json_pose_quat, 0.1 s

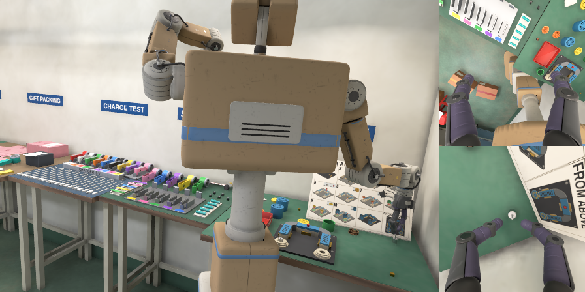R 166 -663 58, 0 0 -100, 50 -86 0, 30, tips 0 -23 146, 0 23 147. L 393 117 458, 0 0 -100, 0 -100 0, 126, tips 0 75 146, 0 -74 147. Base. Camera -856 207 558, 98 -12 -18, -11 -99 7
{"right": {"position": [0.166, -0.663, 0.058], "rotation": [0.000, -0.966, -0.260, 0.000], "gripper": 0.030, "thumb": [0.000, -0.023, 0.146], "index": [0.000, 0.023, 0.147]}, "left": {"position": [0.393, 0.117, 0.458], "rotation": [0.001, -1.000, 0.000, 0.001], "gripper": 0.126, "thumb": [0.000, 0.075, 0.146], "index": [0.000, -0.074, 0.147]}, "base": [0.000, 0.000, 0.000]}

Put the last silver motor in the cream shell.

{"right": {"position": [0.167, -0.663, 0.051], "rotation": [0.000, -0.966, -0.260, 0.001], "index": [0.000, 0.023, 0.146]}}
